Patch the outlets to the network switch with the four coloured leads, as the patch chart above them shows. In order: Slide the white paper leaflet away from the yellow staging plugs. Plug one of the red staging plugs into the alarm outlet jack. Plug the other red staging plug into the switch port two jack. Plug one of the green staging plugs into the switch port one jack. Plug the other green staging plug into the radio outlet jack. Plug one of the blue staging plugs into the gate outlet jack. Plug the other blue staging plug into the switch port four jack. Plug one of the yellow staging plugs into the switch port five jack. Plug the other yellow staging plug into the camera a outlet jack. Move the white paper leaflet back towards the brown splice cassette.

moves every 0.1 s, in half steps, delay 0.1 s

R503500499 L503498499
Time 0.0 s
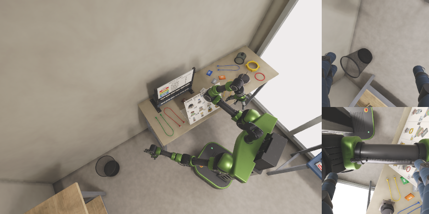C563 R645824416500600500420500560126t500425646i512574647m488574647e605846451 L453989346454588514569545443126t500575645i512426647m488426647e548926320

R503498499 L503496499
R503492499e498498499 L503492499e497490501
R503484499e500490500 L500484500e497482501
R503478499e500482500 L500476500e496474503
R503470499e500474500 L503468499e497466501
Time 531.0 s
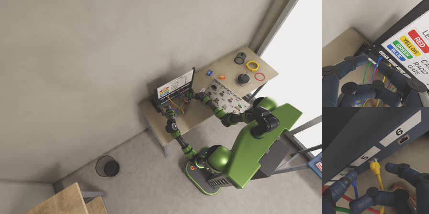C563 R548907488447570548584551519025t500460648i512524643m488478598e638859394 L499850420460555574551447567000t500513646i512479646m488522597e563862306

R505498494i500499502
hold
Ri500499502
R501498498
Rt500486495i500496501
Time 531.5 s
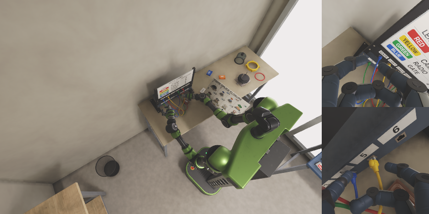C563 R549907487448570549584551517033t500451649i512524646m488478598e639859392 L499850420460555574551447567000t500513646i512479646m488522597e563862306

Rt500513497
Rt500535498
Rt500534500
Rt500525499
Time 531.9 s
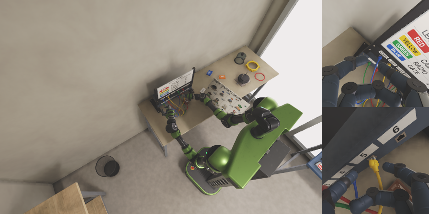C563 R549907487448570549584551517022t500460647i512520646m488478598e639859392 L499850420460555574551447567000t500513646i512479646m488522597e563862306

hold
Rt500506499
hold
hold
hold
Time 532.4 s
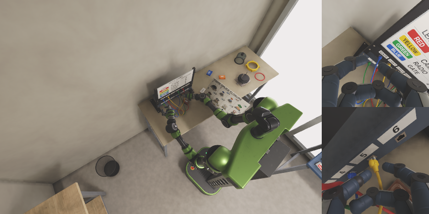C563 R549907487448570549584551517000t500486646i512520646m488478598e639859392 L499850420460555574551447567000t500513646i512479646m488522597e563862306

Rt500505500i500493500
hold
hold
hold
hold
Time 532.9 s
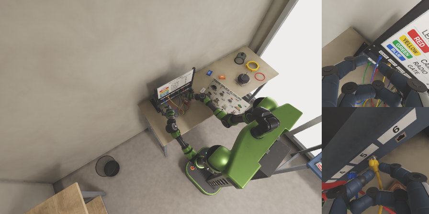C563 R549907487448570549584551517000t500490646i512514646m488478598e639859392 L499850420460555574551447567000t500513646i512479646m488522597e563862306

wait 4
R501500498
hold
R497500501
hold
hold
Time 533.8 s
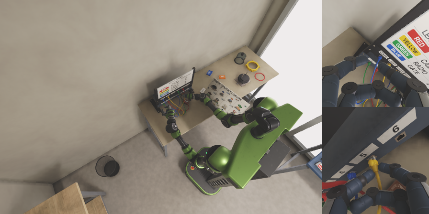C563 R548907487448570549584551517000t500491646i512513646m488478598e639859392 L499850420460555574551447567000t500513646i512479646m488522597e563862306

Ri500500501
hold
R500500500i500499501
Rt500501499
Ri500498499
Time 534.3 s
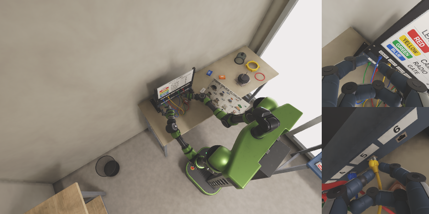C563 R548907487448570549584551517000t500491646i512514647m488478598e639859392 L499850420460555574551447567000t500513646i512479646m488522597e563862306

R500498500500504500500i500497499
R500498500500510500500
R498498499500514500500
R498498499500514500500
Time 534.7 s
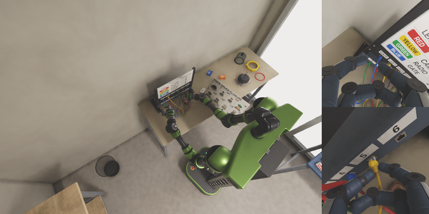C563 R548908487449570550585551515000t500491645i512513647m488478598e639859392 L499850420460555574551447567000t500513646i512479646m488522597e563862306

hold
hold
hold
R502498501
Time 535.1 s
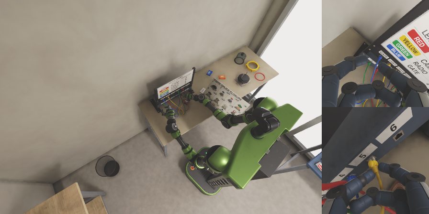C563 R548908487452570553586551510000t500491645i512513647m488478598e639860390 L499850420460555574551447567000t500513646i512479646m488522597e563862306

R503498504t500499501i500500499
Rt500499502
hold
Rt500499502i500500499
Rt500499501
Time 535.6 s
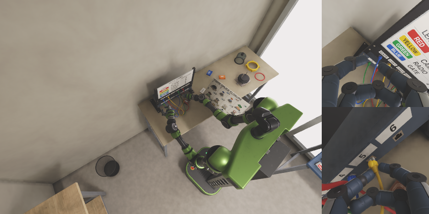C563 R548907487452570553586551510000t500491646i512513646m488478598e639860390 L499849420460555574551446567000t500513646i512479646m488522597e563862306

Rt500499500i500500501
Rt500499499i500490497
Rt500499499i500477488
Rt500499498i500474486
Ri500475485
Rt500504498i500476485
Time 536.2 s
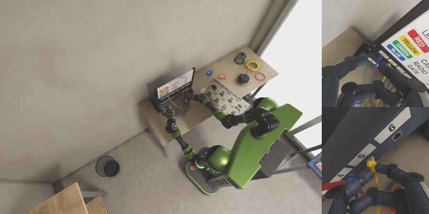C563 R549908487452570553586551510000t500488646i512507644m488478598e639860390 L499850420461555574551447567000t500513646i512479646m488522597e563862306

Rt500509498i500476484
Rt500513498i500476484
Rt500517498
hold
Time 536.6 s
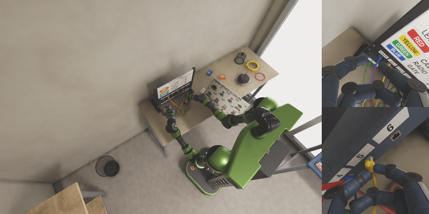C563 R549908487453570553586551510000t500488646i512505643m488478598e639860390 L499849420460555574551447567000t500513646i512479646m488522597e563862306

hold
Rt500499498
Rt500497496
Rt500497494
